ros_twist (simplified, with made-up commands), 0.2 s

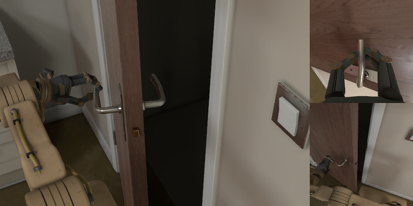R 262 425 1051, 93 4 -35, 35 0 94, 9, tips 0 -12 122, 10 12 123, -10 10 123. Camera 13 -447 1730, 33 70 -63, 89 -45 -3

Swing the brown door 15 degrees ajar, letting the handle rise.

twist: {linear: {x: -0.006, y: 0.001, z: 0.002}, angular: {x: 0.00, y: 0.00, z: 0.00}}
gripper: {position: 0.000}
thumb: {thumb_x: 0.000, thumb_y: -0.071, thumb_z: 0.058}
index: {index_x: 0.000, index_y: 0.069, index_z: 0.045}
middle: {middle_x: 0.000, middle_y: 0.058, middle_z: 0.040}
